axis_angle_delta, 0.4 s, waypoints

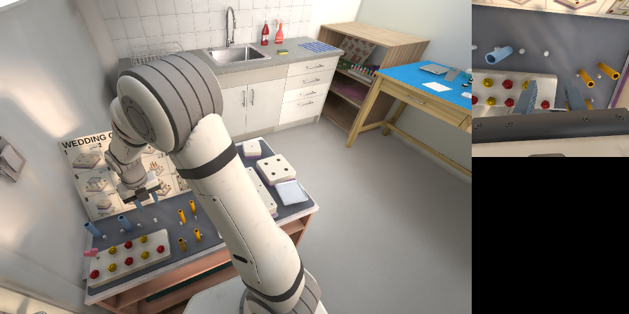R 472 256 150, 0 -1 -100, 20 -98 1, 40. Base. Camera 1 121 744, 68 -26 -69, -36 -93 0

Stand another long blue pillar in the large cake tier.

position: 1.9 10.5 -2.1; rotation: 0.97 -0.25 0.02 0.4
